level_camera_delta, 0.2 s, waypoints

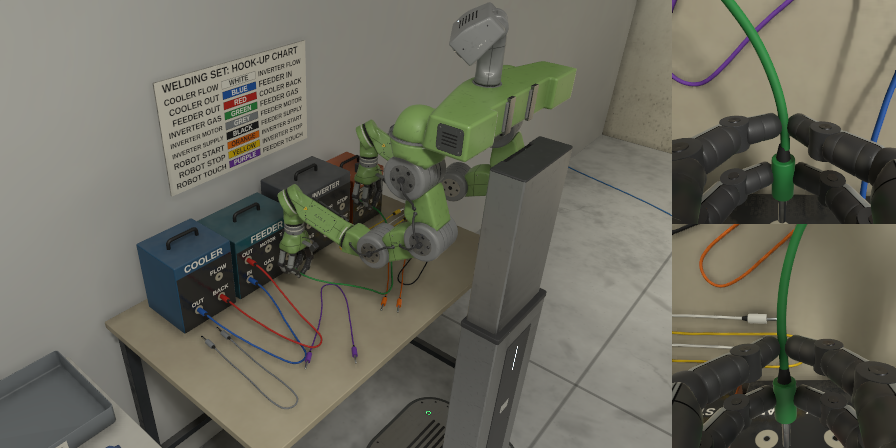R 113 1016 1744, 1 100 1, -66 1 -75, 2, tips 18 -9 147, 18 8 147, -18 13 145, -18 -12 145. L -116 1116 1496, 1 100 -1, -66 0 -75, 2, tips 18 9 144, 18 -9 143, -18 -13 144, -18 12 144. Base. Camera 1227, 0 53 85, 100 -1 0

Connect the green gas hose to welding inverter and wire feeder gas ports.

R462507459500499501498t500530481i500459471m500463477r500537476 L491541510501500501498t500479488i500530481m500532481r500465478 B500500500
